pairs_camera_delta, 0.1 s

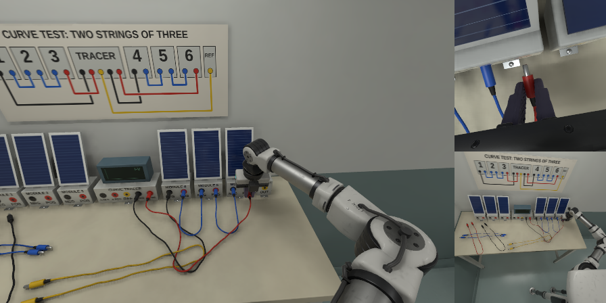R 83 159 755, -2 71 70, 100 -3 7, 14. Base. Head 0 30. Camera 568, 0 -87 -50

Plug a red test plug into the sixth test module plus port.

position x=+0 y=+3 z=+3 rotation rx=+0.2 ry=+0.1 rz=+0.0 grip=-14 | base forward=+0 left=+0 turn_left=+0.0 | head pan=+0.1 tilt=+0.1
